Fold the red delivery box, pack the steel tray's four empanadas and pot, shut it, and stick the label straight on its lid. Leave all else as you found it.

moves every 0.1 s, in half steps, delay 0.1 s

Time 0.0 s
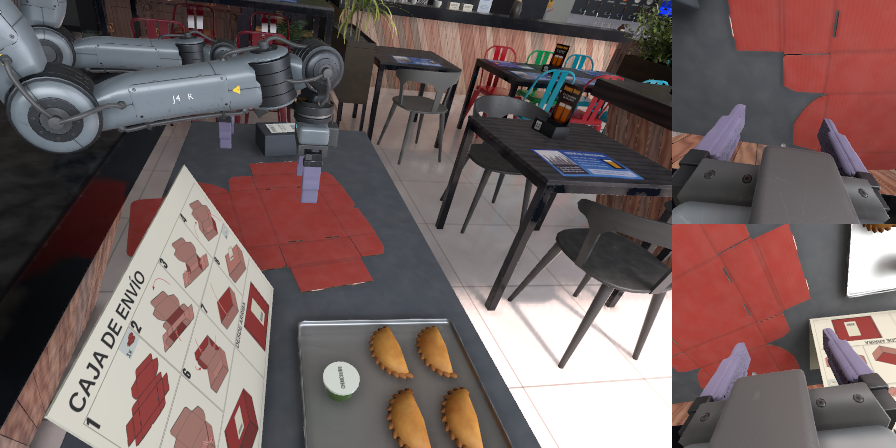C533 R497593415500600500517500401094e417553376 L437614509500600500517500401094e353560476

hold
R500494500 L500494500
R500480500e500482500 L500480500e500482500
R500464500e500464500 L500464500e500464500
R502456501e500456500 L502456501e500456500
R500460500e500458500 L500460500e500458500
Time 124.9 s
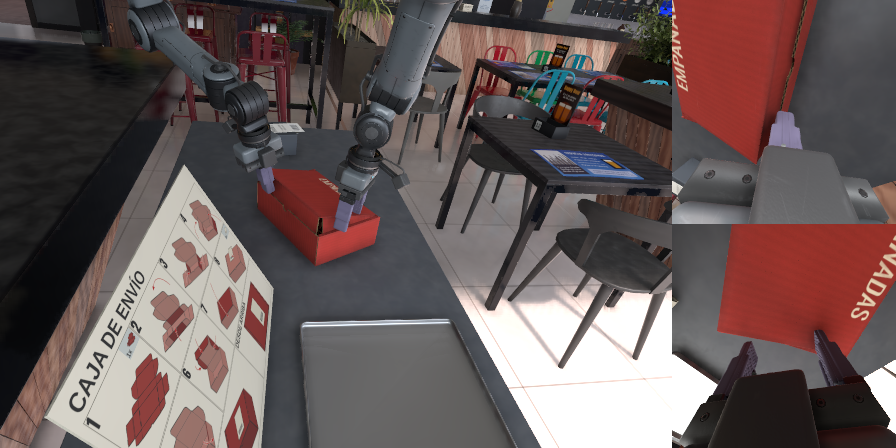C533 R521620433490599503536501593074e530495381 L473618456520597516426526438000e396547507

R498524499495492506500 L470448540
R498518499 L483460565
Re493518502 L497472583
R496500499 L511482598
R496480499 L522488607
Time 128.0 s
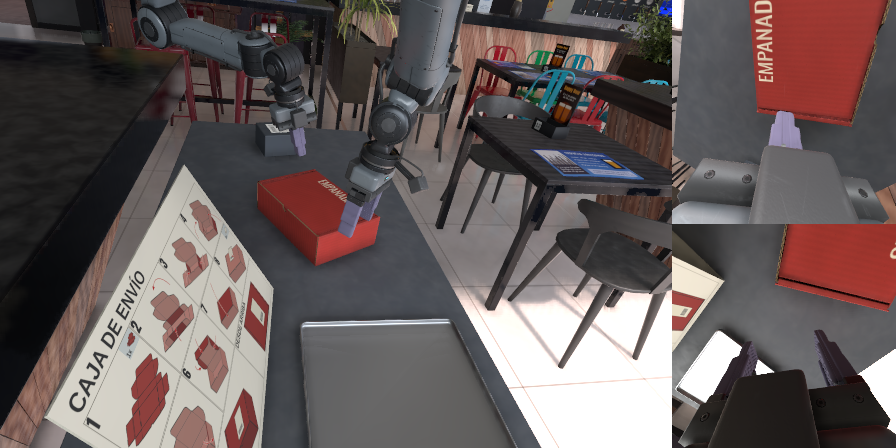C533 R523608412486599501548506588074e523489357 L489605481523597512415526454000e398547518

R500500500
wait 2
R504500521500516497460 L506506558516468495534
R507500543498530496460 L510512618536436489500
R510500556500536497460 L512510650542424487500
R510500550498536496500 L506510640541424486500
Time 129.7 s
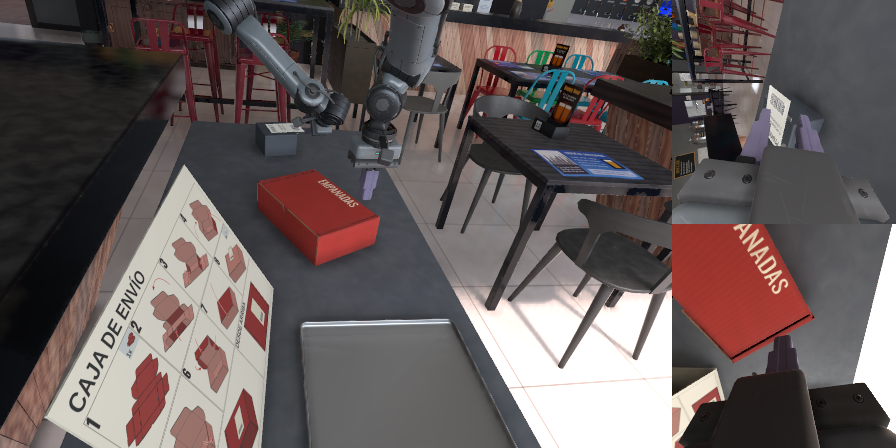C533 R529608443499600506597500526000e523499377 L487618564464553577523585453034e435535528

R504500498 L499508494497502500500
R503500500
R499500502500500500500
hold
L500502500
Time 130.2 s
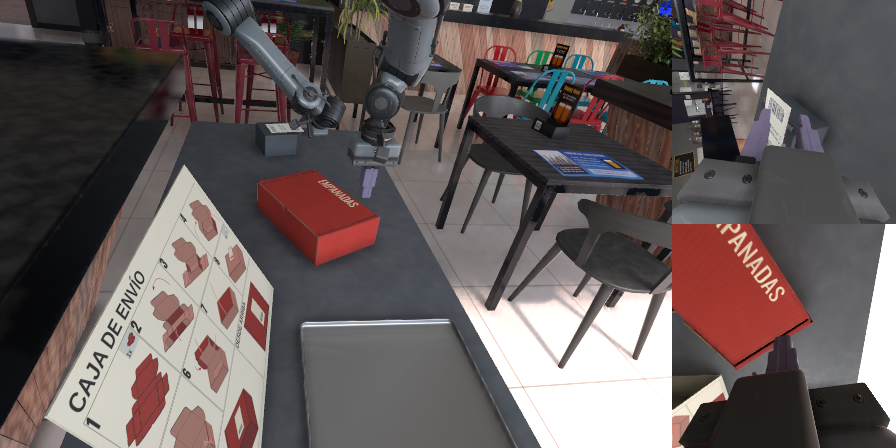C533 R529608444499600506597500523000e523499378 L485620567464553577522585452034e435536527

L495510514
L487520530
L481526538
L482526537
L490518523
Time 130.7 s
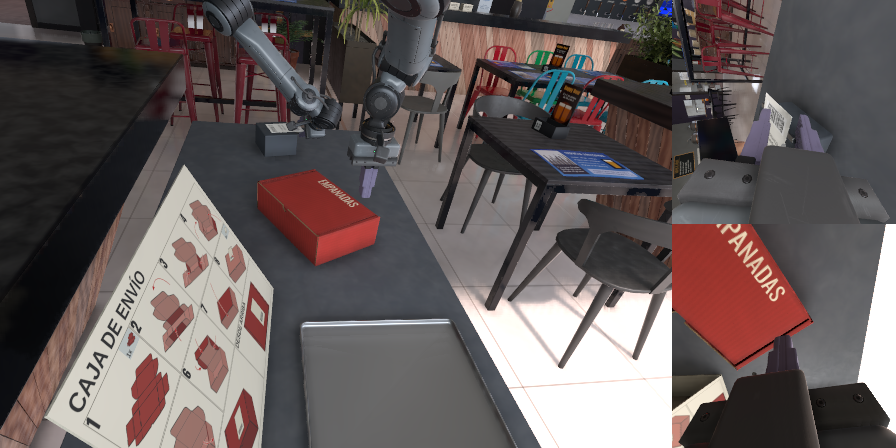C533 R528608444499600506597500523000e523499378 L483624572464553577522585452034e435536527

hold
hold
hold
L497500500500500500466
hold
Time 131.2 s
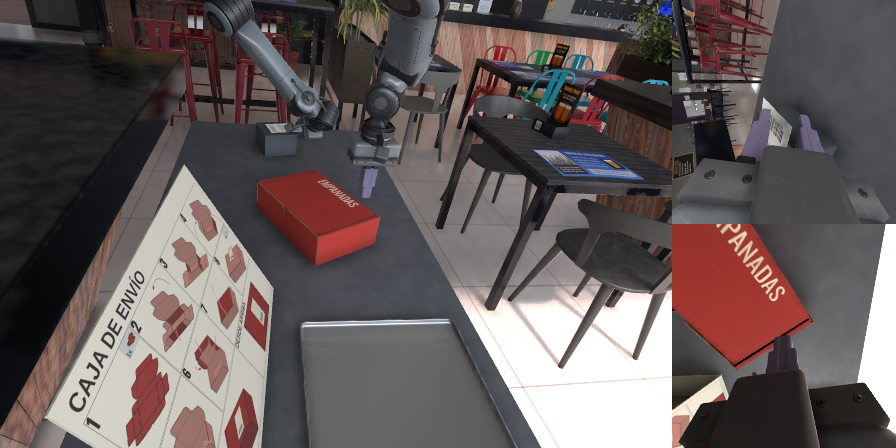C533 R529608444499600506597500523000e523499378 L482626575464553577522585452034e436536526

L500500500
hold
hold
hold
hold
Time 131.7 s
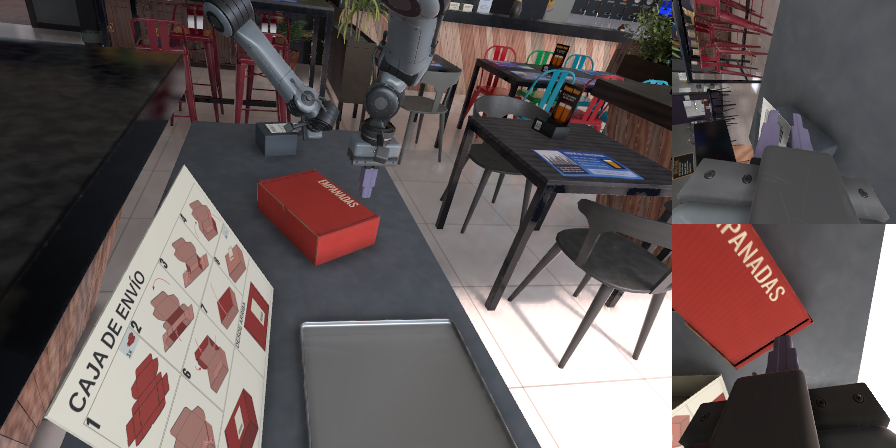C533 R529608444499600506597500523000e523499378 L482626575464553577522585452010e436536526

hold
L498508496
L501496496
L501480496
L500448497
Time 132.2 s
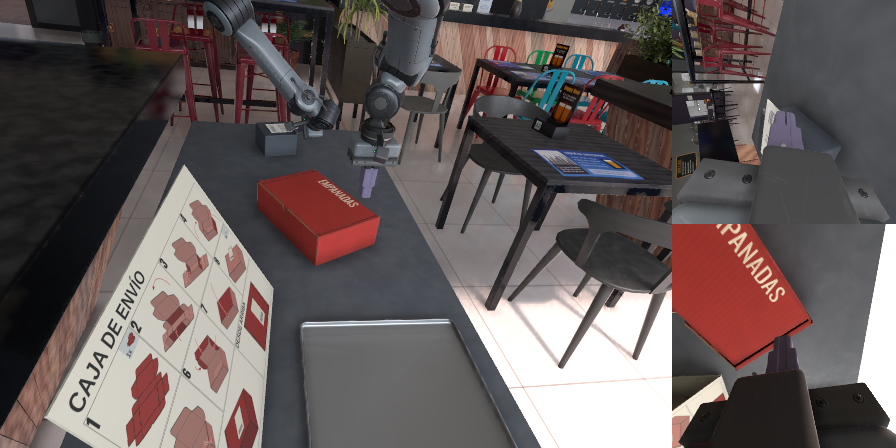C533 R528608444499600506597500523000e523499378 L482624576463552577522585452000e433536529

L505426494498502499500
L523440477492528497500
L543468450484560498500
L548486426482574501500
L551488416480578503500
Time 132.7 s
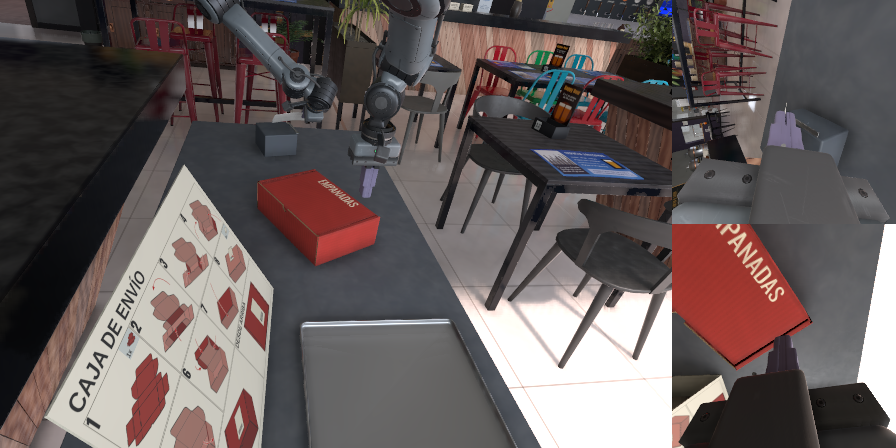C533 R529608444499600506597500523000e523499378 L487611570482558579511581443000e422532544

L549488409481578505500
L544488403485578506500
L540488395487580508500
L535488388490580507500
L528492383492582507500
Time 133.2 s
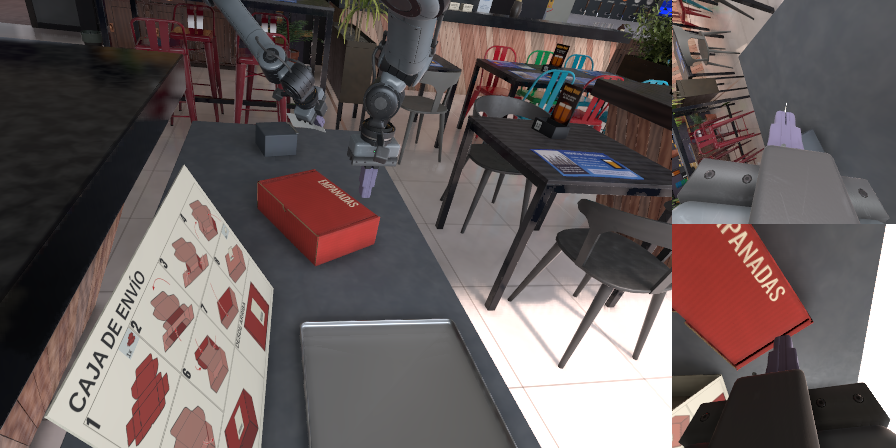C533 R529608444499600506597500523000e523499378 L499607544534570562462571441000e418523556

L524494380495582506500
L516494376499580504500
L511496373502580501500
L505500371502582497500
L500502367502582494500
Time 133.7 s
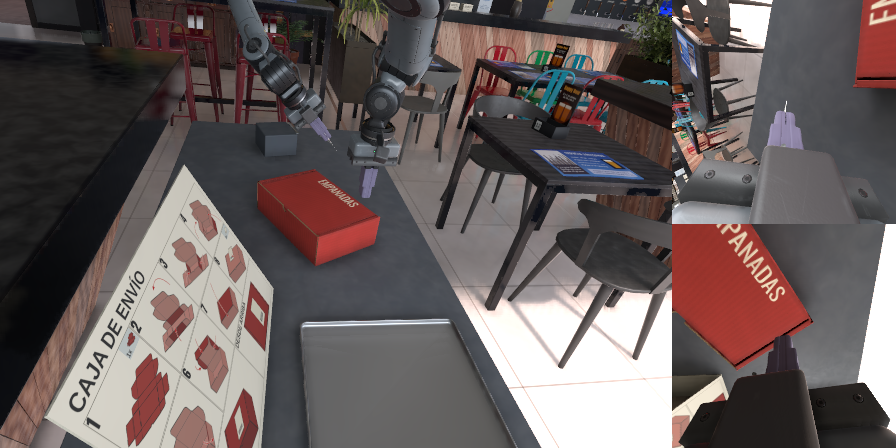C533 R528608444499600506597500523000e523499378 L505605511564574522428567483000e427514560

L493502367502580491500
L486502366500580487500
L478504367498580486500e523510477
L470506367496580485500e521514473
R500500500 L460506367492578484500e517520471
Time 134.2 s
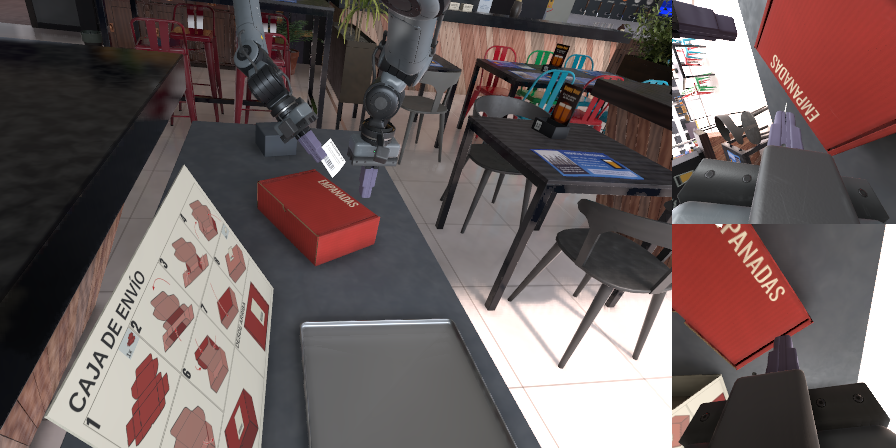C533 R529608444499600506597500523000e523499378 L503606475568567471443573537000e437513555

R498502503 L456508376490574487500e524518465
R473508535 L469530421491544496500e518524463
R445518569 L488552473491510506500e501532466
R427522590 L489560504489494512500e488534476
R427522586 L488550513492490511500
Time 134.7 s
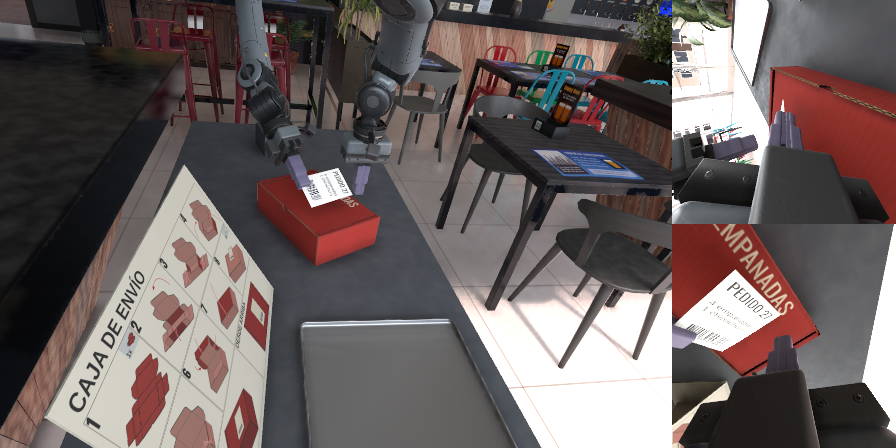C533 R523610451499600506597500523000e522502385 L495613449550559437470580552000e441520546

R457512553 L494528511495492506500
R485504516 L499510504
hold
hold
R500532500
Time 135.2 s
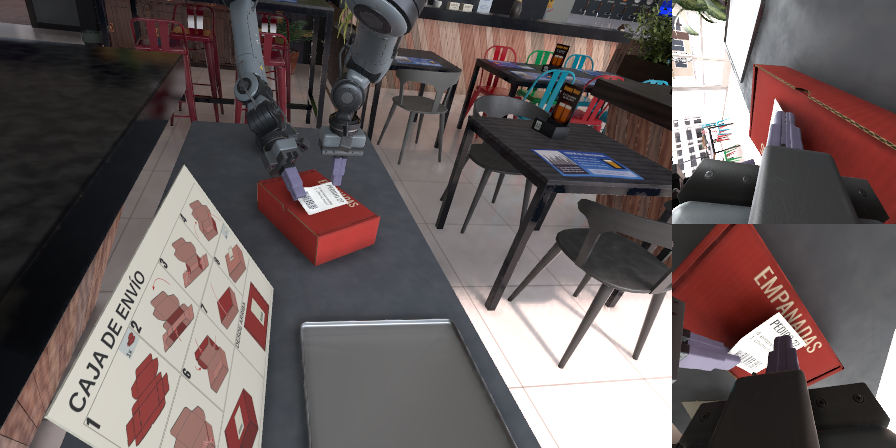C533 R513613463499600505597500523000e518507396 L493620451550558436464581546000e439524544

R501558498
R497552498
R500532500
R501516498
hold
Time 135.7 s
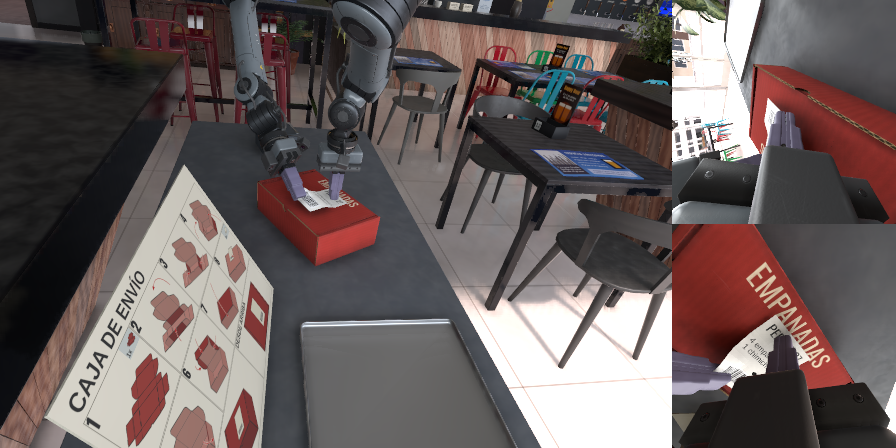C533 R513623463498600505597500523000e515512398 L493620451550559437464581546000e439524544

hold
L498500499500502500512
hold
hold
hold
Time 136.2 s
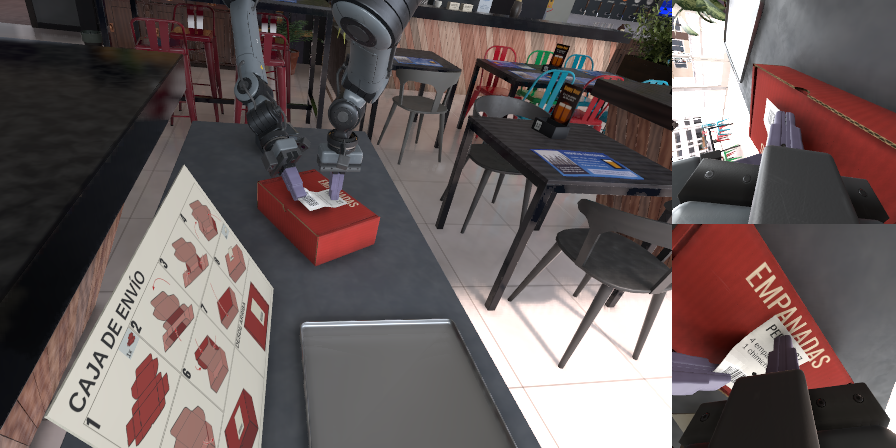C533 R513623463499600505597500523000e515512398 L493620451550559436464581546005e439524544

hold
hold
L495498506
L489494514
L479488527
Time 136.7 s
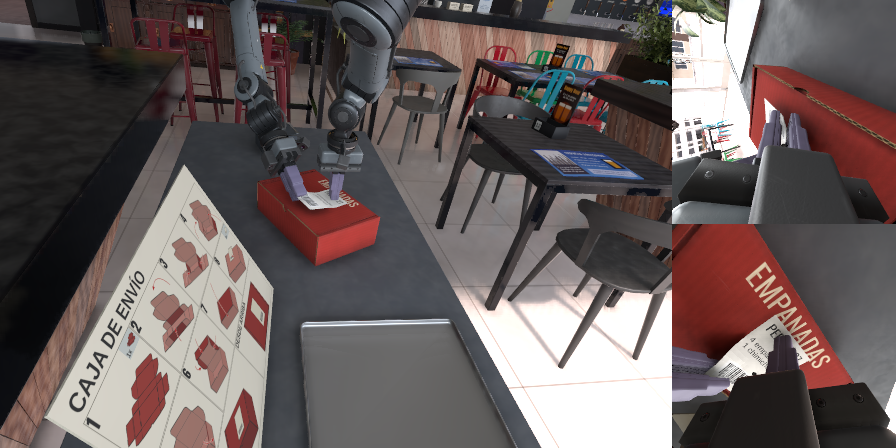C533 R513623463499600505597500523000e515512398 L492619452550559436464581547012e438523544

L470482540
L456470555499498502500e455472556
L445454569e436460572
R500500497 L438442578500500500500
R497486498 L440436580e416440574
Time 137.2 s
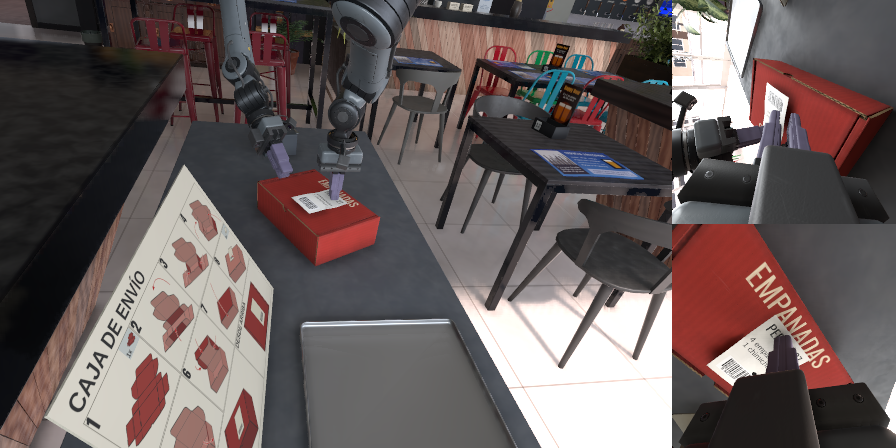C533 R513623463499600505597500523000e515511398 L481611467550559437463581546012e428516557

R482480487 L454448558e427454553
R461490468e509494469 L478476526
R459508461
R479522479 L501502498
R491522498
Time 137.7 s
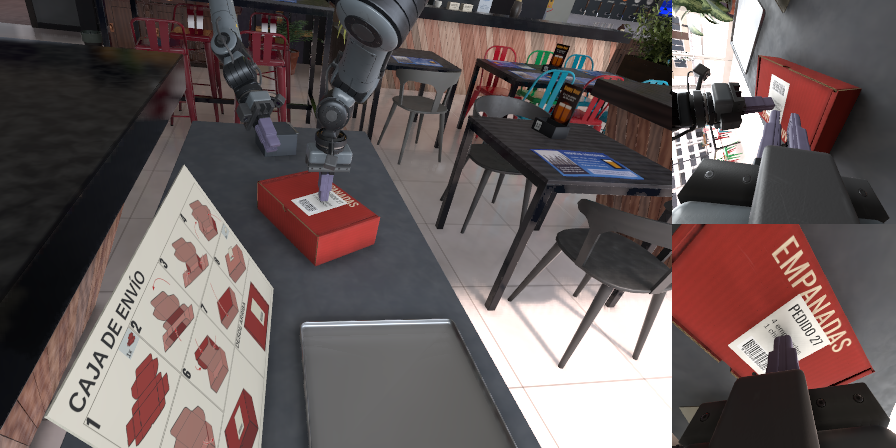C533 R506622457499600505597500523000e516511392 L473602476550559436464581546012e415507568

hold
R497500500500500500500 L500500500
R496484499
R481478488
R461490468
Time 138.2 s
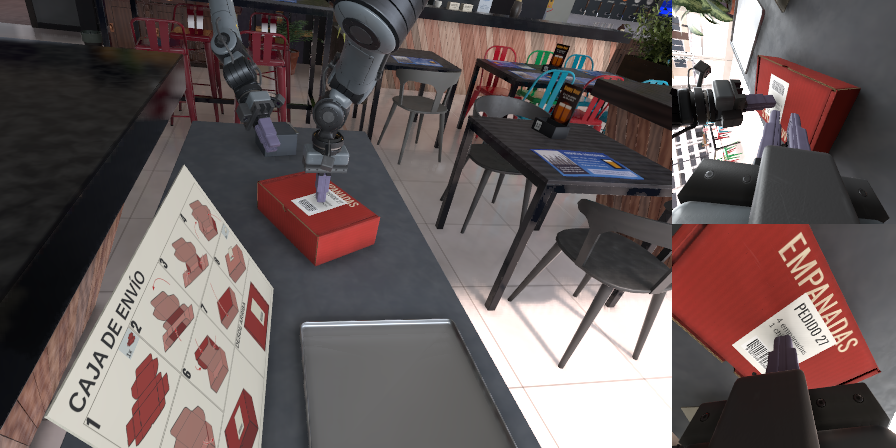C533 R504621456499600505597500523000e516511390 L473602477550559436464581546012e415507568

R457510465
R475524481
R494522498
hold
R500490500
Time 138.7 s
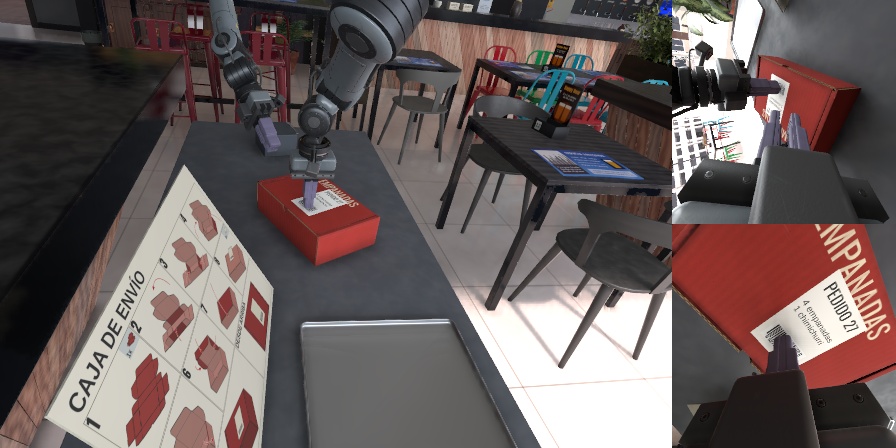C533 R498624451499600505597500523000e515513387 L473602477550559436464581546012e415507568

R500456500e518478493
R502446501e520472493
R503472500
hold
R497500500
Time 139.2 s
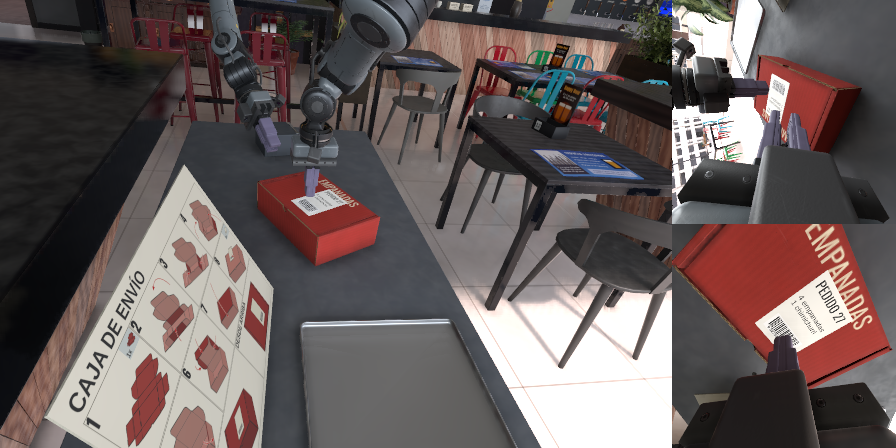C533 R498616451499600505597500523000e518510385 L473602477550559436464581546012e415507569

hold
R511486488500500500540 L500496500500500500540
R529466462500500500540 L500492500500500500540
R545452444500500500540 L501486498500500500540
R549448439500500500540 L501484498500500500540
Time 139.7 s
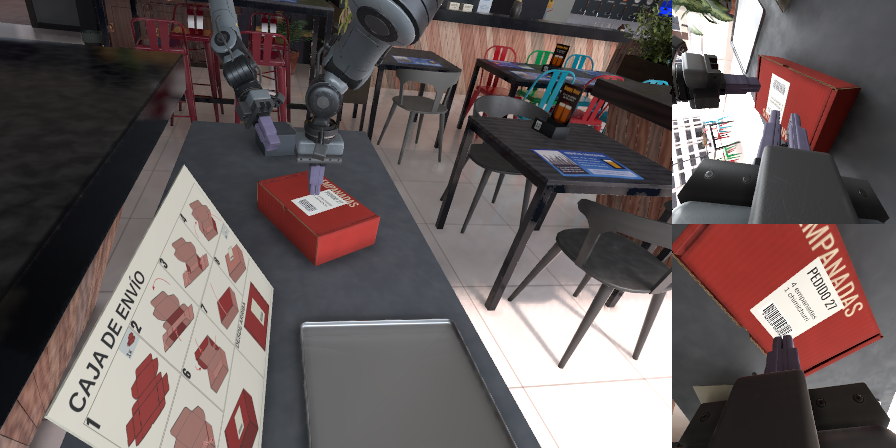C533 R502611446499600505597500523008e520507381 L473601477550559437464581546012e415506569

R546448442500500500540 L499486502500500500540
R545450441499500502540 L500486500500500500540
R535462454499500502540e506460452 L501488498500500500540
R516482479500500500536 L500494500500500500540
hold
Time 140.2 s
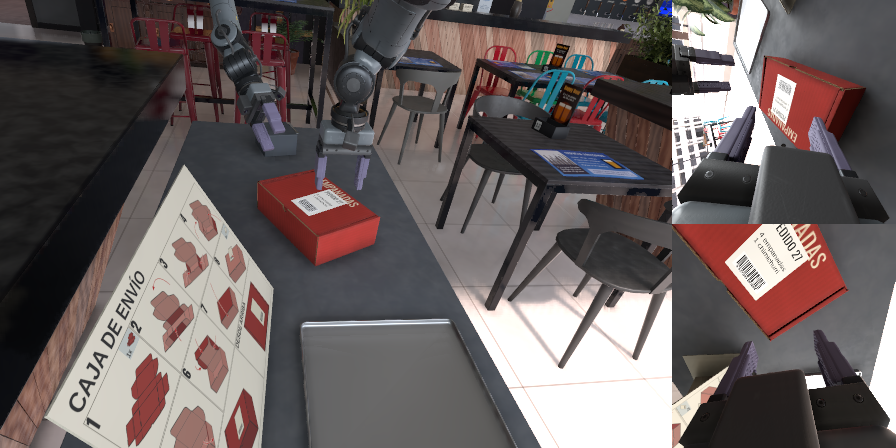C533 R513598431499600505597500523080e523495363 L473597477550559437464581546076e414504570

hold
hold
hold
hold
hold
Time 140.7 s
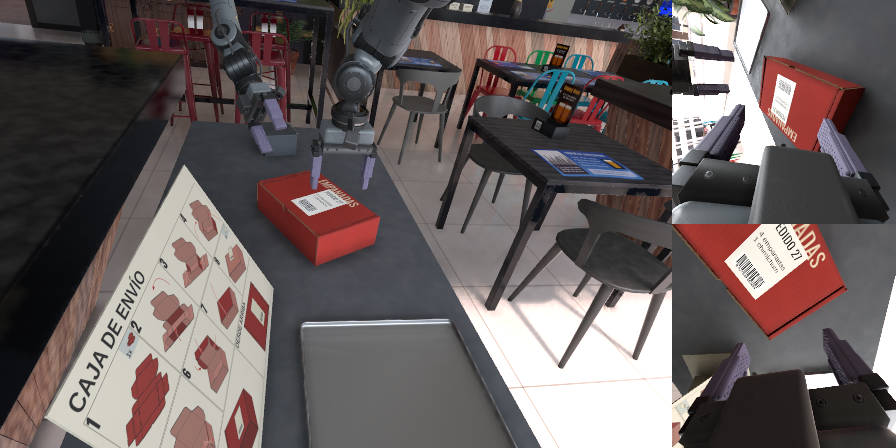C533 R513598432499600505597500523094e523495363 L473597477550559437463581546094e414504570

hold
hold
hold
hold
hold
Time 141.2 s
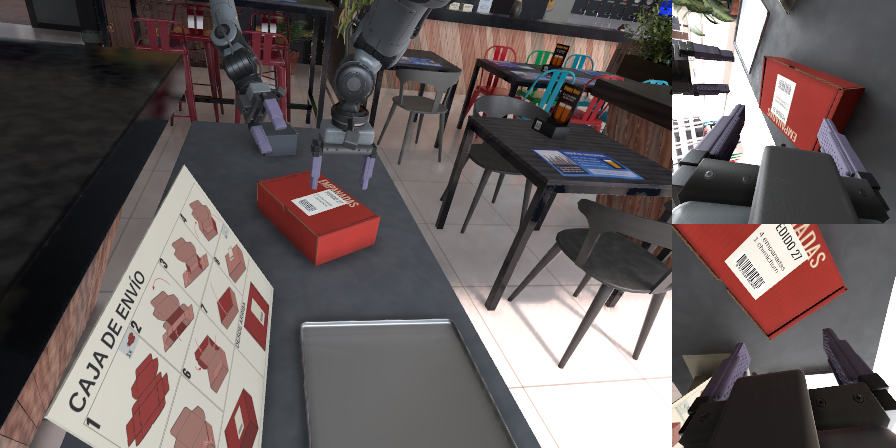C533 R513598432499600505597500523094e523495363 L473597477550559437463581546094e414504570

done
